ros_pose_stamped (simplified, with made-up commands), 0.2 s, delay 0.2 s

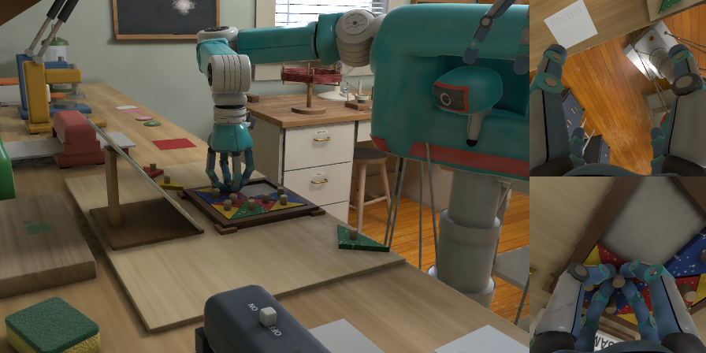R 372 -365 37, -2 0 -100, 55 84 -1, 13, tips 0 -13 122, 13 0 123, 0 13 122, -13 0 122. L 413 127 316, 0 0 -100, 0 -100 0, 126, tips 0 73 123, 73 0 123, 0 -73 123, -73 0 123. Base. Camera 1102 227 368, -78 -54 -31, -58 81 3
right_pose: {position: {x: 0.3716, y: -0.3646, z: 0.0365}, orientation: {x: -0.285, y: -0.958, z: 0.002, w: 0.010}}
right_gripper: {position: 0.0125}
right_thumb: {thumb_x: 0.0000, thumb_y: -0.0128, thumb_z: 0.1223}
right_index: {index_x: 0.0131, index_y: 0.0000, index_z: 0.1226}
right_middle: {middle_x: 0.0000, middle_y: 0.0131, middle_z: 0.1221}
right_ring: {ring_x: -0.0126, ring_y: 0.0000, ring_z: 0.1224}
left_pose: {position: {x: 0.4126, y: 0.1265, z: 0.3162}, orientation: {x: 1.000, y: 0.000, z: -0.001, w: 0.000}}
left_gripper: {position: 0.1261}
left_thumb: {thumb_x: 0.0000, thumb_y: 0.0727, thumb_z: 0.1231}
left_index: {index_x: 0.0728, index_y: 0.0000, index_z: 0.1231}
left_middle: {middle_x: 0.0000, middle_y: -0.0728, middle_z: 0.1231}
left_ring: {ring_x: -0.0728, ring_y: 0.0000, ring_z: 0.1231}
base: {forward: 0.0000, left: 0.0000, turn_left: 0.000}

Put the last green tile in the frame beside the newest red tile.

right_pose: {position: {x: 0.3718, y: -0.3629, z: 0.0538}, orientation: {x: -0.285, y: -0.958, z: 0.002, w: 0.009}}
right_gripper: {position: 0.0213}
right_thumb: {thumb_x: 0.0000, thumb_y: -0.0186, thumb_z: 0.1223}
right_index: {index_x: 0.0192, index_y: 0.0000, index_z: 0.1227}
right_middle: {middle_x: 0.0000, middle_y: 0.0183, middle_z: 0.1222}
right_ring: {ring_x: -0.0182, ring_y: 0.0000, ring_z: 0.1225}
left_pose: {position: {x: 0.4128, y: 0.1265, z: 0.3162}, orientation: {x: 1.000, y: 0.000, z: 0.000, w: 0.000}}
